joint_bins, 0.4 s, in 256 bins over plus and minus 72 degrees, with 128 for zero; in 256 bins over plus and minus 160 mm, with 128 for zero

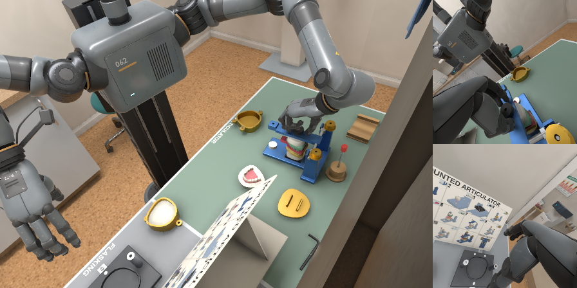R joints 45 131 -40 114 -67 53 -159, 470 -380 309, -1 0 -100, 98 -17 -1, 96, tips 17 -13 122, 29 106 123, 6 107 125, -18 107 121. L joints 93 59 -95 77 139 -101 -126, 536 233 140, -3 -3 -100, 93 36 -4, 36, tips 16 -21 123, 26 -73 124, 6 -73 124, -13 -40 65. Torso joints 662. Base. Camera 888 -260 766, -57 34 -75, 63 77 -14

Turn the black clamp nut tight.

128 128 128 128 128 128 128 255 128 128 128 128 128 128 128 128 128 128 128 128 131 159 121 156 141 183 193 95 128 127 129 128 128 128 128 128 129 128 128 129 128 128 128 128
